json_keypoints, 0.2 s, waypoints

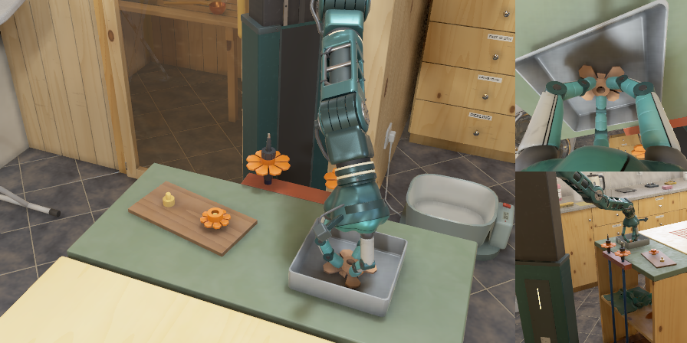R 575 -247 902, 0 0 -100, -99 11 0, 21, tips 0 -18 151, 15 9 151, -18 11 151. Base. Camera 1161 -687 1576, -75 35 -57, 42 91 1
{"arm": {"points": [574.9, -246.7, 1022.3, 595.7, -249.0, 902.4, 555.0, -244.4, 902.3], "thumb": [0.0, -17.8, 151.3], "index": [15.1, 8.7, 151.1], "middle": [-18.3, 10.6, 151.4]}, "base": [0.0, 0.0, 0.000]}

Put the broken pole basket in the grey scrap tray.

{"arm": {"points": [575.0, -246.8, 1023.3, 595.7, -249.1, 903.3, 555.1, -244.5, 903.2], "thumb": [0.0, -18.8, 151.3], "index": [16.1, 8.7, 151.2], "middle": [-19.3, 10.6, 151.4]}, "base": [-0.1, 0.0, 0.001]}
